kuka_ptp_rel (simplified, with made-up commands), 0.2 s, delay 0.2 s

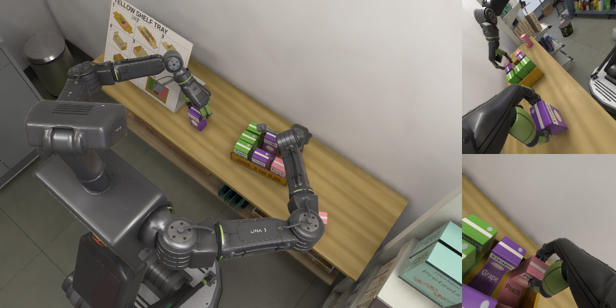R joints 71 42 -85 87 50 -53 46, 595 -197 894, 0 -1 -100, 99 17 0, 35, tips 15 20 124, 24 70 125, 6 71 125, -10 43 56, -22 42 50. L joints 60 43 -68 83 99 -67 -59, 491 159 888, 0 1 -100, -1 100 1, 50, tips 15 -11 124, 24 -76 125, 6 -76 125, -9 -40 61, -21 -39 56. Torso joints 459. Base. Camera -63 -482 2116, 36 31 -88, 64 -77 -1

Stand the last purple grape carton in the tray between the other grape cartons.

R: PTP_REL {A1 0.02, A2 0.00, A3 0.01, A4 0.07, A5 -0.02, A6 -0.06, A7 0.05}
R: GRIP(42.7)
R: SET_thumb({thumb_x -0.1, thumb_y -5.0, thumb_z 0.0})
R: SET_index({index_x 0.1, index_y 4.7, index_z 0.0})
R: SET_middle({middle_x 0.0, middle_y 4.7, middle_z 0.1})
L: PTP_REL {A1 3.50, A2 0.28, A3 -1.17, A4 1.70, A5 1.26, A6 -0.91, A7 3.04}
L: GRIP(35.8)
L: SET_little({little_x -0.3, little_y -1.1, little_z -1.0})
